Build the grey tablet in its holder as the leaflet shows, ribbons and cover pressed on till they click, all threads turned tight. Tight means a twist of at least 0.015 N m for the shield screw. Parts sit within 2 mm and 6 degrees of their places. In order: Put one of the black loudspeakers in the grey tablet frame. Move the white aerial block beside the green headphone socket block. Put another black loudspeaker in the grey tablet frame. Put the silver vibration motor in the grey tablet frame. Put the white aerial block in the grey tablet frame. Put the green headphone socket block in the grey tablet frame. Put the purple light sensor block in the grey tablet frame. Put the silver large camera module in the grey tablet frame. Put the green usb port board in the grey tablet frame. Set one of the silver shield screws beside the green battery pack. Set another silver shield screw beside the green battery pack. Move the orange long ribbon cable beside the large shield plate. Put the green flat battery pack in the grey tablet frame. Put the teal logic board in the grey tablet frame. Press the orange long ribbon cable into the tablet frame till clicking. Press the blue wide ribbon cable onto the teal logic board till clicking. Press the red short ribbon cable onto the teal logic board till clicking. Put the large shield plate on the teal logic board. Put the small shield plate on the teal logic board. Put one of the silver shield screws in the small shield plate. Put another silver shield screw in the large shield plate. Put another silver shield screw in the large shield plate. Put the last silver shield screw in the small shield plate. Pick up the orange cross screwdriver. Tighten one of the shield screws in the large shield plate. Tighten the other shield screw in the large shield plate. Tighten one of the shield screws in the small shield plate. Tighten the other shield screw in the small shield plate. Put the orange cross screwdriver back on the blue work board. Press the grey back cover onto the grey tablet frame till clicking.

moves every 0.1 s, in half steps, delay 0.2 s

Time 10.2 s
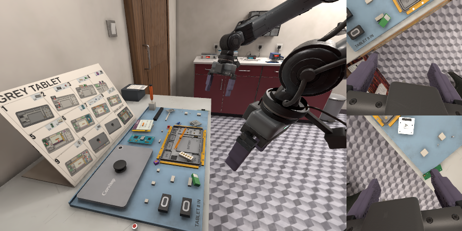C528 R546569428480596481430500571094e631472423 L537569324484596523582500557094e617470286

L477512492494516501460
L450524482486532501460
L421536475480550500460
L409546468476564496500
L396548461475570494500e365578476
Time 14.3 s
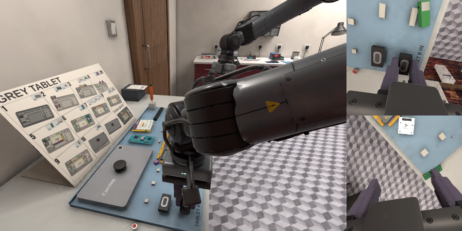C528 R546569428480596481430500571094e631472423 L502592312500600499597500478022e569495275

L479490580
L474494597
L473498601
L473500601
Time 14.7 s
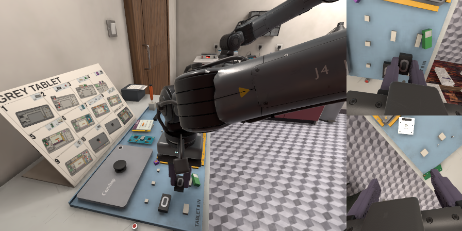C528 R546569428480596481430500571094e631472423 L499589325500600500597500478022e566498281

L473504599502500500500
L476512592
L479520582
L485522560
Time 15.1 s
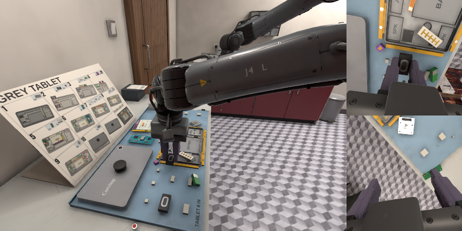C528 R546569428480596481430500571094e631472423 L493590347500600500598500478022e556503293

L489520537
L495512516
hold
hold
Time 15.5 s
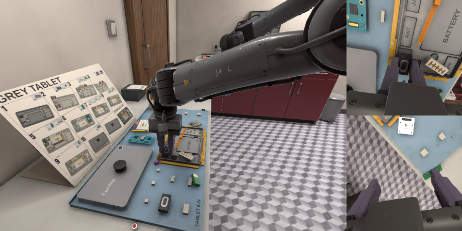C528 R546569428480596481430500571094e631472423 L490595359500600500597500478022e547504301

hold
L500500500
L500504500
L500510500
L500512500
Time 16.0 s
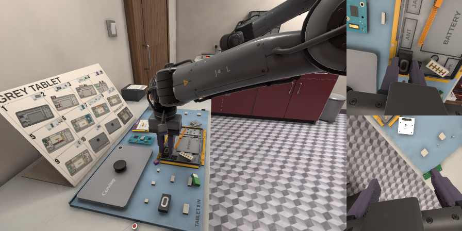C528 R546569428480596481430500571094e631472423 L490595359500600500597500478022e547504301

L500510500
L500508500
L500504500502500500500
hold
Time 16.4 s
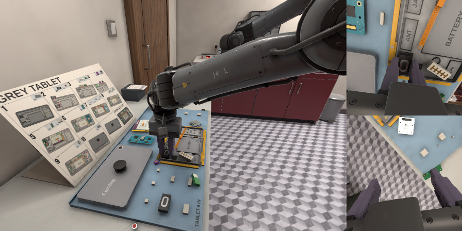C528 R546569428480596481430500571094e631472423 L490597359500600500597500478022e545504301

hold
L500500500500500500510
L500500500500500500505
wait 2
L494500501500500500500
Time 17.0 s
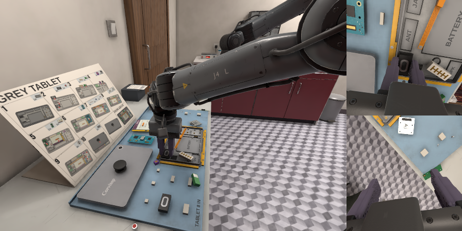C528 R546569428480596481430500571094e631472423 L490597359500600501598500478022e546504301

hold
hold
hold
hold
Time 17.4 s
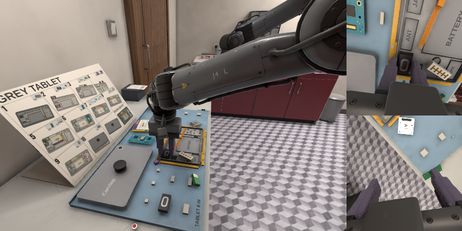C528 R546569428480596481430500571094e631472423 L489597359501600501597499478027e545504302

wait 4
L502502500
hold
hold
L502486500
L502472500500498500500
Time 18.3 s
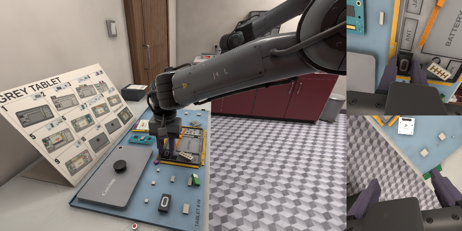C528 R546569428480596481430500571094e631472423 L490597359501600501597500478027e546504301

L506476499500486500500
L512486497498470500500
L526490496496450500500
L534488495494432501500
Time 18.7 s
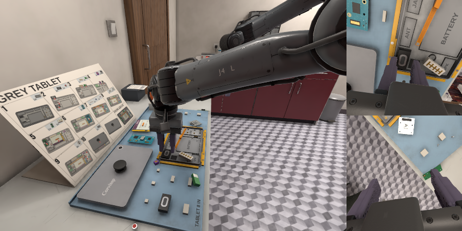C528 R546569428480596481430500571094e631472423 L491593359501600500599500485027e548504301

L537486493492424501500
L538486495492422503500
L537486493494424505500
L536486493494426505500
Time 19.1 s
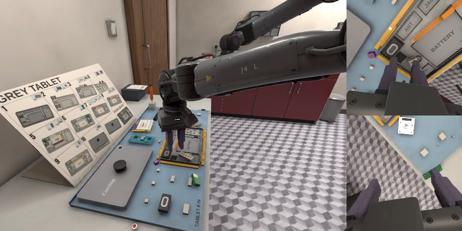C528 R546569428480596481430500571094e631472423 L498590357501600496593501536027e557504301

L530488493494442505500
L520492496496460504500
L508496497498480502500
L502500500498494500500
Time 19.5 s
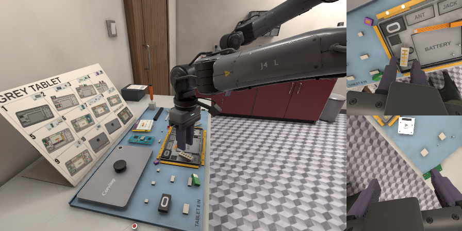C528 R546569428480596481430500571094e631472423 L505587356500600492565506576027e564503298

hold
hold
L500514498506502499500
L500528498510502499500
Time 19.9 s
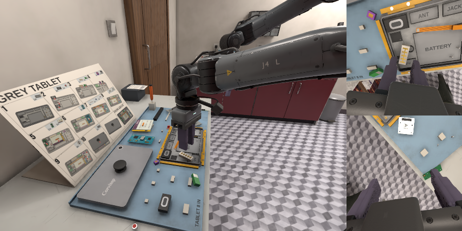C528 R546569428480596481430500571094e631472423 L506587356500600491560507580027e564503297

L502538498510500499500
L498540498510500501500e520500526
L500530498
L502518498502500500500
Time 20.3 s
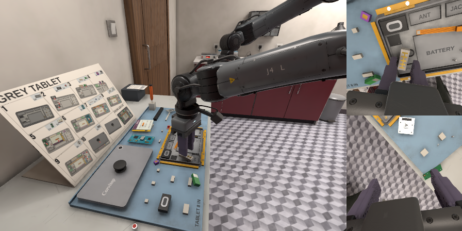C528 R546569428480596481430500571094e631472423 L506593355501600498560501580027e567503300

L498508498
hold
hold
L500500500500500500496
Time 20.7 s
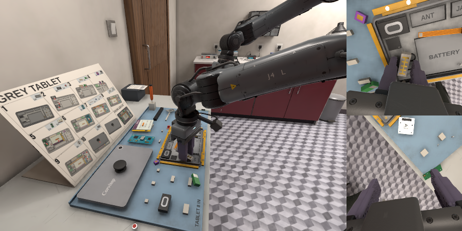C528 R546569428480596481430500571094e631472423 L506597355501600500560500580027e569503303

hold
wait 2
L500500500500500500496
hold
L500500500500500500496
